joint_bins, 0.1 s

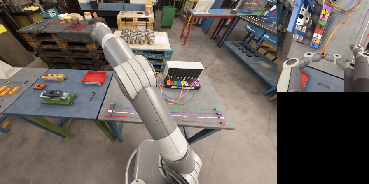R joints -56 36 -25 64 -35 102 163, 580 356 217, 15 -27 -95, -93 -36 -4, 7, tips 0 -16 159, 30 95 176, 0 14 161, -30 95 176. Torso joints 673. Base. Camera 16 168 677, 63 9 -77, 14 -99 0

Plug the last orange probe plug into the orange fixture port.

126 136 124 120 116 131 120 0 128 128 128 128 128 128 128 128 128 128 128 128 128 128 128 128
